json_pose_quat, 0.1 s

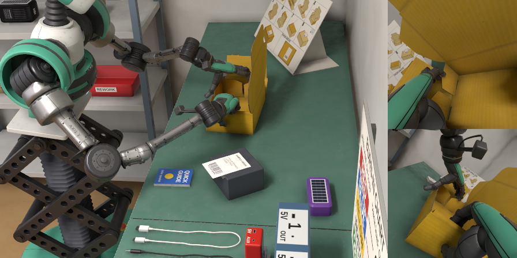R 537 43 52, 15 46 -88, 18 86 48, 25, tips 16 24 124, 23 63 125, 6 64 125, -10 41 58, -22 40 55. L 538 216 52, 12 4 -99, -89 -44 -12, 96, tips 14 37 105, 21 -130 107, 4 -130 108, -13 -131 104, -30 -124 84. Base. Camera 708 -1508 982, -15 84 -53, 99 13 -8
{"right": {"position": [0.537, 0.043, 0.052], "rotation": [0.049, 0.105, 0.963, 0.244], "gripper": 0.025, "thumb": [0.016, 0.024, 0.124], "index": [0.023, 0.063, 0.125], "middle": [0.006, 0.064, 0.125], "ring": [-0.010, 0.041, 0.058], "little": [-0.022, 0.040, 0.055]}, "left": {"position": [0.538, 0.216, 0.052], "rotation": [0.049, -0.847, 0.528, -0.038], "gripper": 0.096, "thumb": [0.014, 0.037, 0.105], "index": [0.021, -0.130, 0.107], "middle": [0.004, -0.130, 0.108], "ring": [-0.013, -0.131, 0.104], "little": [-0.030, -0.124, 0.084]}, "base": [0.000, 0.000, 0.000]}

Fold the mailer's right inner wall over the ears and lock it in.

{"right": {"position": [0.538, 0.052, 0.034], "rotation": [0.030, 0.103, 0.965, 0.239], "gripper": 0.026, "thumb": [0.015, 0.023, 0.124], "index": [0.023, 0.064, 0.125], "middle": [0.006, 0.066, 0.125], "ring": [-0.010, 0.041, 0.060], "little": [-0.021, 0.040, 0.057]}, "left": {"position": [0.538, 0.217, 0.039], "rotation": [0.027, -0.849, 0.528, -0.020], "thumb": [0.015, 0.037, 0.106], "index": [0.018, -0.111, 0.116], "middle": [0.005, -0.130, 0.109], "little": [-0.030, -0.124, 0.083]}}
